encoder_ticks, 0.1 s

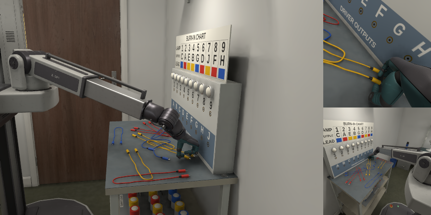R joints 37 75 263 36 -57 -66, 726 -382 8, 0 4 -100, 97 25 1, 8, tips 17 29 104, 18 68 105, 6 36 87, -9 31 78, -18 32 70. Torso joints 700. Base. Camera 357 -1294 469, 26 94 -23, 97 -26 2
2469,2900,263,2460,1403,1296,8,17,29,104,18,68,105,6,36,87,-9,31,78,-18,32,70,700,0,0,2048

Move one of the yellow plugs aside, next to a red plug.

2467,2888,263,2459,1427,1310,5,18,33,102,19,65,103,6,36,85,-9,31,76,-18,32,69,700,0,0,2048
